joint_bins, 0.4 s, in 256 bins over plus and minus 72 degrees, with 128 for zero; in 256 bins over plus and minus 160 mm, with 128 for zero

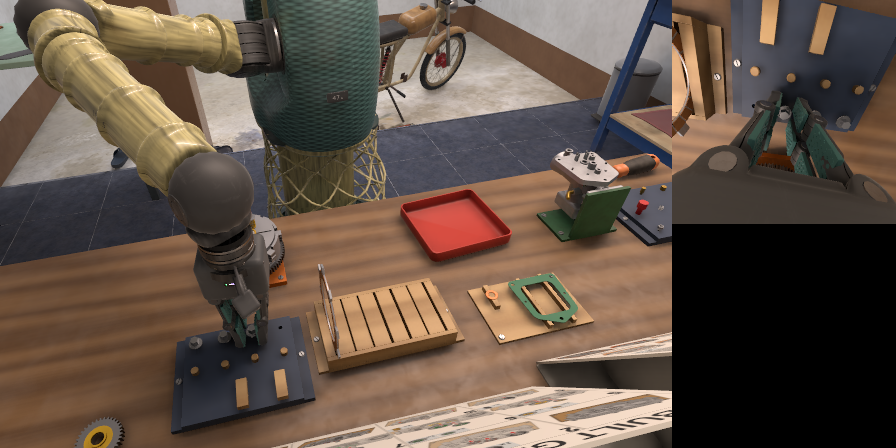R joints 120 39 51 78 -63 -79 -141, 877 -337 36, 0 0 -100, -19 -98 0, 18. Torso joints 456. Base. Camera 1266 -307 529, -73 19 -65, 29 96 -4

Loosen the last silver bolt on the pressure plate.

130 128 130 127 129 124 127 41 127 128 128 128
